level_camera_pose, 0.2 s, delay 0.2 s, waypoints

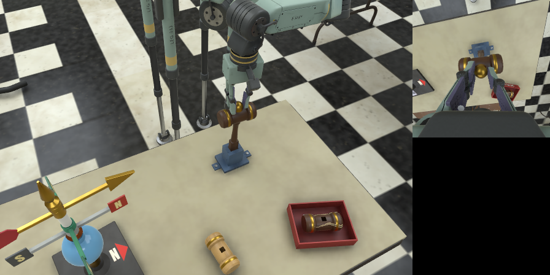R 90 652 640, 0 100 0, 96 0 27, 26. Base. Camera 1657, 1 78 62, 100 -1 0
R522663410500600500596500527026 B500500500

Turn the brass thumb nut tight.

R522663410500600500584500446000 B499500500
